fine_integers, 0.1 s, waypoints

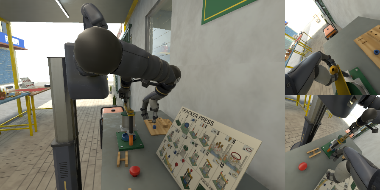R 319 -266 251, 0 0 -100, -39 92 0, 43, tips 14 18 124, 24 76 126, 6 76 125, -10 40 66, -21 39 60. L 252 115 232, 0 0 -100, 8 -100 0, 24, tips 16 -28 124, 25 -67 125, 7 -68 125, -10 -42 56, -22 -42 51. Base. Camera 162 -871 466, 20 97 -17, 98 -20 1
31911,-26593,25139,-6205,30774,-34,4259,1447,1805,12414,2397,7554,12551,637,7575,12514,-957,4006,6561,-2136,3910,5967,25232,11511,23233,-31347,-1229,-21,2438,1619,-2818,12415,2450,-6687,12533,674,-6825,12519,-973,-4223,5618,-2180,-4163,5095,0,0,0

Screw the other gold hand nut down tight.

31815,-26543,25118,-6322,30719,-63,4376,1462,1800,12412,2395,7563,12553,706,7643,12487,-959,4011,6573,-2078,3893,5920,24986,11439,23283,-31321,-1768,-7,3012,1672,-2465,12422,2431,-7074,12531,671,-7196,12519,-922,-4200,5644,-2111,-4085,5141,21,-2,-8
